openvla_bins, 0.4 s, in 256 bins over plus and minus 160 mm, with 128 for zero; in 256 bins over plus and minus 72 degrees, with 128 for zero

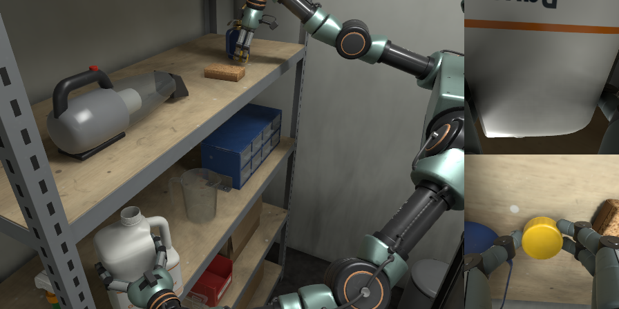R 35 -322 1146, -23 79 56, -23 52 -82, 37, tips 0 -28 145, 12 24 146, -12 28 146. L -230 222 789, -61 -41 67, -79 32 -52, 105, tips 0 61 145, 12 -61 147, -12 -62 147. Camera 1741, 0 -85 -52

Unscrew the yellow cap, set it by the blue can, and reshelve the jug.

128 137 134 127 129 126 44 128 128 128 128 128 128 128 128 128 126 138 135 128 128 128 183 128 128 128 128 128 128 128 128 128
